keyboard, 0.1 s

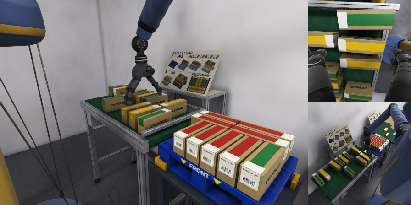R -55 231 838, 4 100 4, -78 6 -63, 152, tips 0 -104 169, 15 102 171, -15 102 171. Base. Camera 372, -1 30 96, 100 2 0

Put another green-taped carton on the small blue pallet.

> a18 w21
